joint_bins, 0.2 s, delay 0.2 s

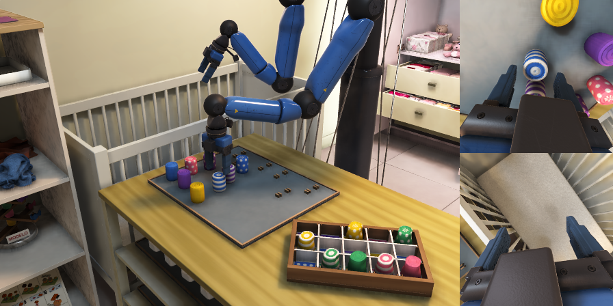R joints 29 -1 143 0 -111 -18, 405 -395 1026, 46 -25 -85, -23 -96 16, 94. L joints -10 26 78 0 -103 36, 581 131 854, 0 0 -100, 44 -90 0, 62. Torso joints 687. Base. Camera 1108 1369 1555, -38 -82 -43, -90 43 -3

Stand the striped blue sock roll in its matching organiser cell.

128 128 128 128 128 128 255 129 128 122 128 134 127 169 128 128 128 128
